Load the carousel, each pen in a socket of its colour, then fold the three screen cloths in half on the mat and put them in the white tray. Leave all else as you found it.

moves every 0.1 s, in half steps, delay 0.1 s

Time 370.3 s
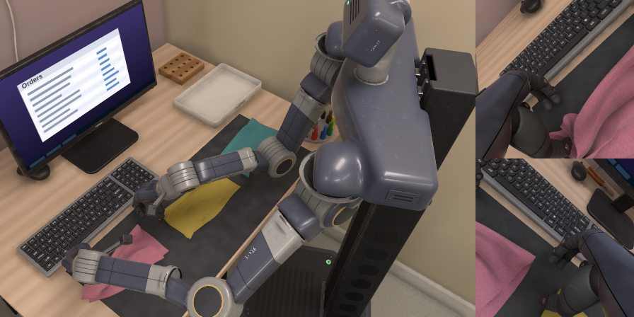C549 R449767428500600494414503550040t515519624i523574626m506574625r490540566l478539560e538736457 L414776390504600503566500425048t515485624i524422625m506423625r490460566l479461560e497709338

hold
Lt500504500i500496500m500495501
Li500495500
L502496500m500496500
L502494500t500505500i500496500m500496500
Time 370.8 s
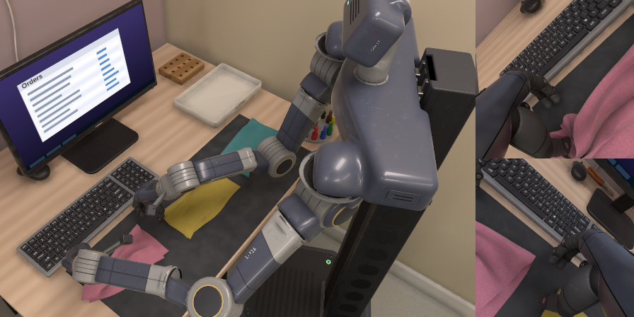C549 R449767428500600494414503550040t515519624i523574626m506574625r490540566l478539560e538736457 L414776390504600503566500425053t515487625i524419625m506419626r490460566l479461560e497709338

L502494502
L502492502m500498500
L502490502
L502488502
L502488502
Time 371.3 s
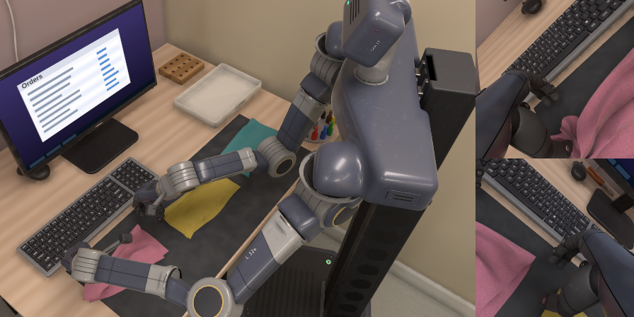C549 R449767428500600494414503550040t515519624i523574626m506574625r490540566l478539560e538736457 L414775390504600503566500425060t515491625i524416625m506416625r490460566l479461560e497708337

L502484502
L502478502e497486495
L502474502e494482493
L502474502
L504476499
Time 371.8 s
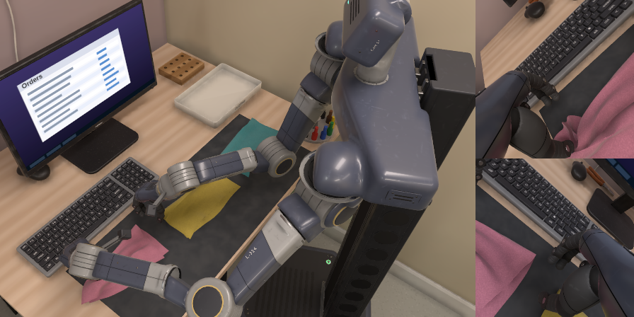C549 R449767428500600494414503550040t515519624i523574626m506574625r490540566l478539560e538736457 L414769390504600503566500425060t515491625i524416625m506416625r490460566l479461560e497705335

L507478494500498500500
L511480483500492500500t500494500i500503500m500503500l500500499
L515484472500488500500t500497500l501500500
L518486468500484502500t500494500i500503500m500503500
L518486468500484502500t501487498i499507499m500507498r500500497l500500498
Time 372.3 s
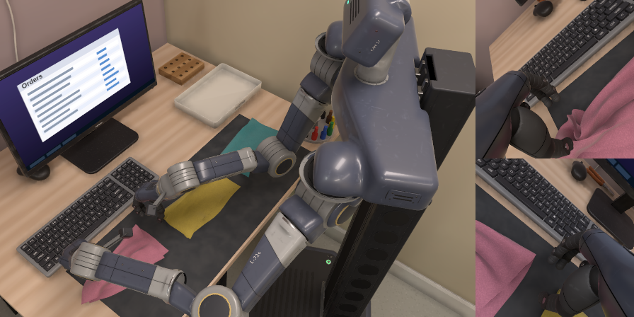C549 R449767428500600494414503550040t515519624i523574626m506574625r490540566l478539560e538736457 L417764384503600503572500431054t515487625i524419625m506418625r490460566l479461560e502703328

L518486468500486500500t500497500i500502500m500502500r501500500l500500499
L516488470500486500500t500493499i500505500m500505500r500500498l500500498
L512492479500490500500t499506501i500498501m500498501r500500502l500500501
L508494488500494500500i500498500
L505496495e501492496
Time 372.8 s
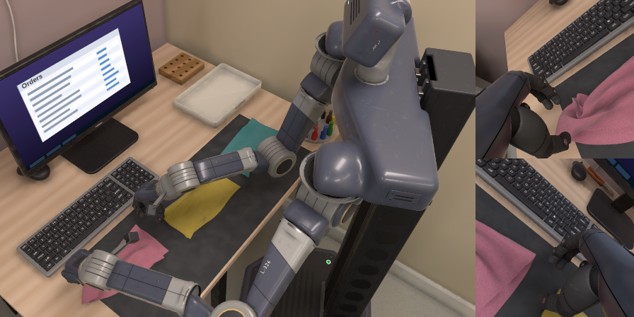C549 R449767428500600494414503550040t515519624i523574626m506574625r490540566l478539560e538736457 L420762377502600504579501439047t515483625i523422626m506421625r490460566l479461559e507703323

hold
hold
L502498502
Li500501500
R500498500 L501498504500504500500
R497498496 L501500506500508500500t500499500m500501500
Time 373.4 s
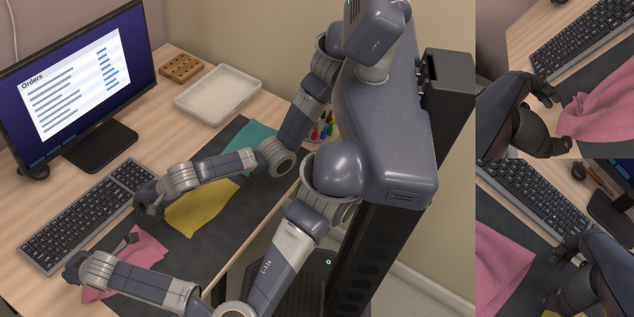C549 R449767428500600494414503550040t515519624i523574626m506574625r490540566l478539560e538736457 L420762377502600504579501439050t515485625i524420625m506420625r490460566l478461559e507702322

R493498495 L500500510500516500500i500501500
R493498493502500502500 L498502513500522502500
R491498494 L497502515498526502500t501495499i500503500m500502500r500500499
R490500492502500500500 L497502515498528502500t500499500i501500500m500501500r499500500
R490500492 L497500513498528502500t500494499i500502500m500503500r500500499
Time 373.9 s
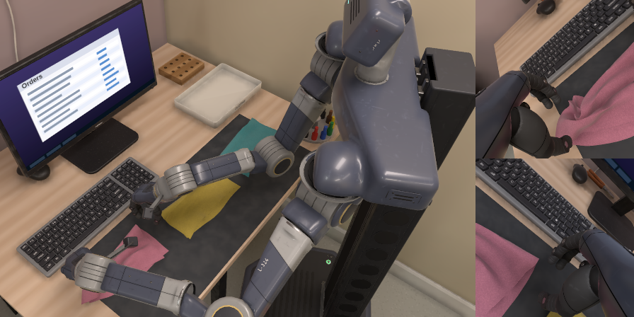C549 R447767426500600495414502551040t515519624i523574626m506574625r490540566l478539560e535733455 L419763380502600503566501425045t515483624i523423625m506422625r490460566l478461559e503704327

R490498492 L497502515498528500500t499500500r500500501
R493498493502502502500 L497502515498528500500t500496500i499503500r501500500
R491498494 L497502515500526502500t500501500i500501500
R491500494 L497502515500526502500i500501500m500501500
R491498494502500500500 L497502515498528502500t501500500r499500500
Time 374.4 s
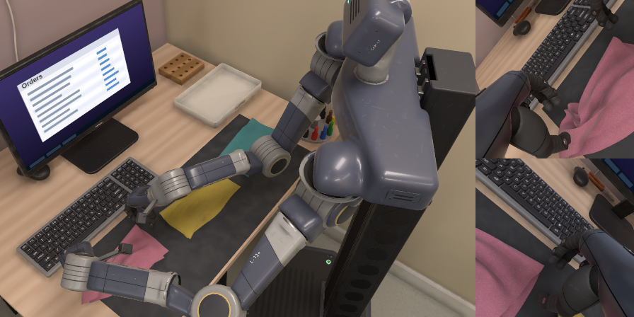C549 R444767424500600497414501551040t515519624i523574626m506574625r490540566l478539560e533731454 L418764383502600502546501411040t515480624i523425625m506425625r491460566l478461559e499704332

R491498494 L497500515498528502500t501495500i500502500m500502500r499500499
R492500491502502500500 L497500515498526500500t500499500m500502500r499500500e472486532
R492498491 L499502515498526500500t500494499i500504499m500503499e470484535
R493498493 L499502515498528502500t499501500i500502500m500502500
R491498494500500502500 L497502513498526502500t500497500m500501500
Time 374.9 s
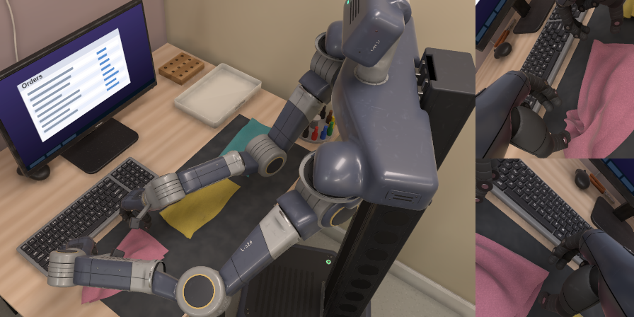C549 R441767421500600499415501552040t515519624i523574626m506574625r490540566l478539560e529727451 L416765387501600500519500402034t515477624i523428625m506428625r490460566l478461559e490701342

R491500494502500502500 L498502513500524500500t500502501i500498501m500499501
R493498495 L500500510500518500500t500501500i501500500m500500501
R497498496 L502498508498512502500i500501500
R500498498 Li500501500m500501500
R502498500 L502498502
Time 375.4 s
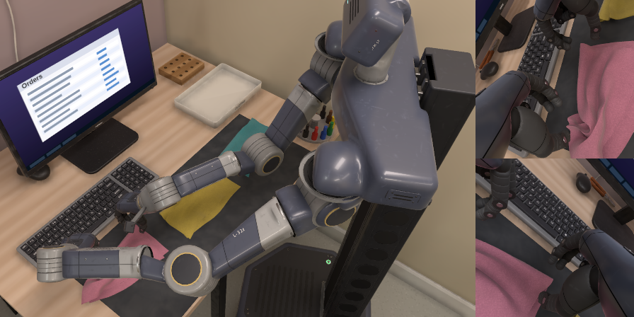C549 R438768420500600500415500552040t515519624i523574626m506574625r490540566l478539560e527725449 L415766390500600500501500400035t515478624i524428625m506428626r490460566l478461559e486699349

hold
hold
R500502502 L504504501500502502500
R496508503 L506510501501506504500
R493516506 L508520500500510510500
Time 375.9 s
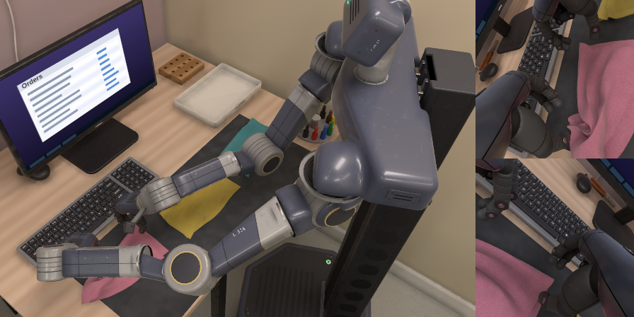C549 R438768419500600500415500552040t515519624i523574626m506574625r490540566l478539560e527725449 L415767389499600500500500400035t515478624i524428626m506428626r490460566l478461559e486700350

R493522506 L510526500499512515500
R495522503 L510528500500510510500
R498520502 L506524501499506506500
R501518504 L504520501
R503516504500502500500 L504518501500502502500
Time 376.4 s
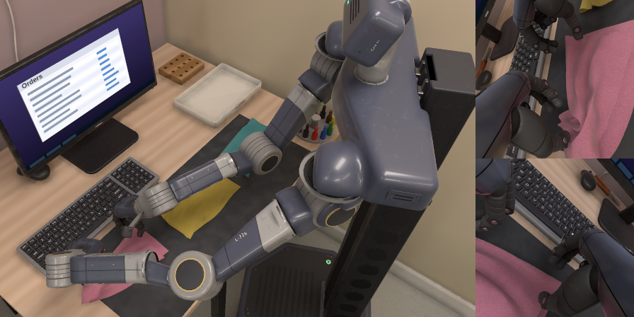C549 R436774420500600500415500552040t515519624i523574626m506574625r490540566l478539560e526724450 L416773389491600500493500400035t515478624i524428626m506428626r490460566l478461559e488704349

R504516501 L504516501
R502514500 L504514501
R502510502 L502510502
R502504502 L502504502
hold
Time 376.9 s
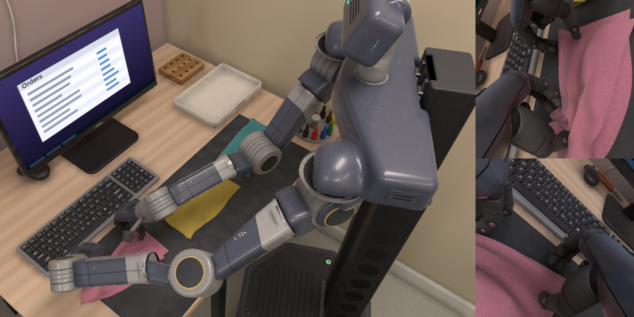C549 R436778420500600500415500553040t515519624i523574626m506574625r490540566l478539560e526724449 L416778389490599501492500400035t515478624i524428626m506428626r490460566l478461559e488705352

L504498501
hold
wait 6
Rt500506500i500495500m500495500 Lt500496500i500506500m500506500
hold
Ri500495500m500495500 Li500506500m500506500
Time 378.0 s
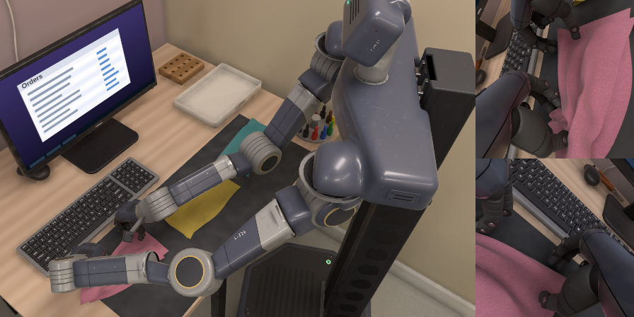C549 R436778420500600500415500553036t515521624i523572626m506572625r490540566l478539560e526724449 L416778389490599501492500400030t515476624i524431626m506431626r490460566l478461559e488705351

Rt500505500i500494500m500495500 Lt500496501i500506500m500506500
Rt500504500i500494500m500495500 Li500506500m500506500
Rt500504500i500494500m500495500 Lt500496500i500506500m500506500
Rt500505500i500494500m500495500 Lt500494500i500506500m500506500
Rt500505500i500494500m500495500 Lt500493499i500506499m500506499
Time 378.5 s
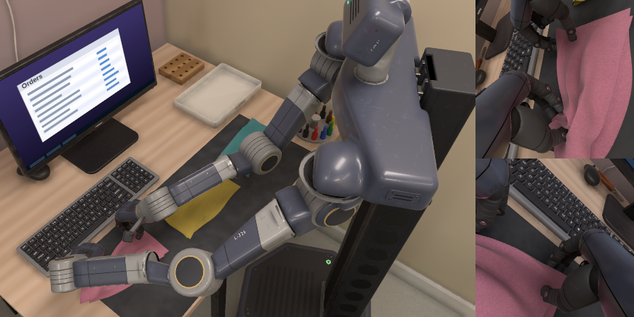C549 R436778420500600500415500553021t515528625i524563626m506564625r490540566l478539560e526724449 L416778389490599501492500400016t515471625i524440626m506440626r490460566l478461559e488705351

Rt500505500i500494500m500495500 Li500507500m500506500
Rt500505500i500494500m500495500 Lt500494500i500506500m500506500
Rt500505500i500494500m500495500 Li500506500m500506500
Rt500505500i500494500m500495500 L504498501t500493499i499508498m500507498
R502498502t500505500i500493499m500495500 Lt500494498i499506498m500504498
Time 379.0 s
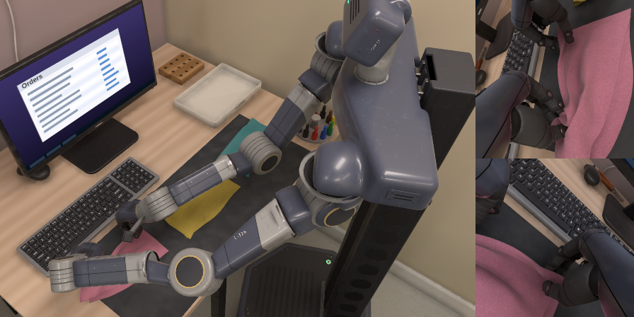C549 R436778420500600500415500553005t515535625i524554626m506557625r490540566l478539560e526724449 L416778389490599501492500400007t515468626i525446627m507446627r490460566l478461559e488705351

Rt500505500i500493499m500495500 Lt501482495i497509497m499509496r500500499l501500499
Rt500507499m500495499 Lt503472490i496513495m498513493r500500497l501500497
Rt500504499i499496499m500494500 Lt505467486i495515493m498514492
Rt501507498i499497499m500498499 Lr500500497
Rt502518495i497493498m500494497r500500499l501500499 Lr500500497l501500498
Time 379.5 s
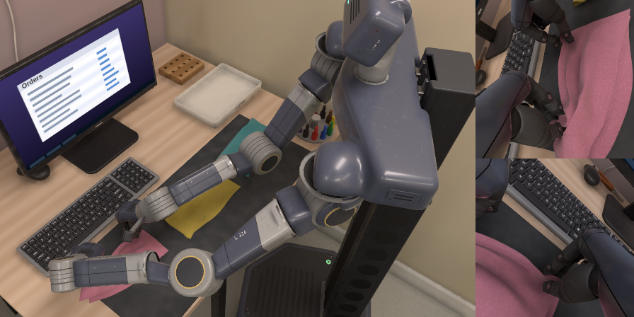C549 R436778420500600500415500553000t514535626i525550626m506550626r490540566l478539560e526724449 L417778389490599501492500400000t513464625i523449626m507449626r490460563l479461556e488705351

Rt503528490i496487495m499491494r500500497l501500497 Li496515493m498514492l501499498
Rt504535485i494483493m498487492 Lr500500497l500499498
Rr500500497 Lr500499497l500500498
Rm498486492r500500497l501501497 Li493512495l500500498
Rt504535484 Lr500499497l500499498
